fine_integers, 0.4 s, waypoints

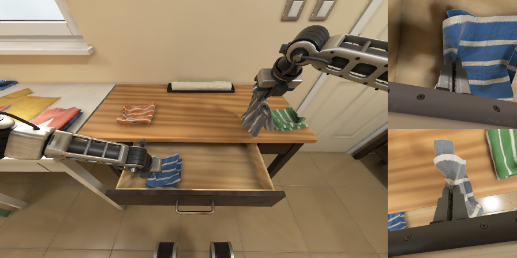R 549 -248 983, 44 -1 -90, 0 -100 1, 4. L 413 179 694, 29 -1 -96, 0 -100 1, 3. Base. Head 0 46. Camera 120 0 1259, 70 0 -72, 0 -100 0
54943,-24767,98337,30565,27,7009,447,41333,17941,69397,31014,55,4614,299,0,0,0,-5,7986

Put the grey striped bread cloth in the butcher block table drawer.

54269,-24642,98329,30611,-58,7030,0,41329,18320,69060,31051,32,4576,0,-17,1,0,-8,7986
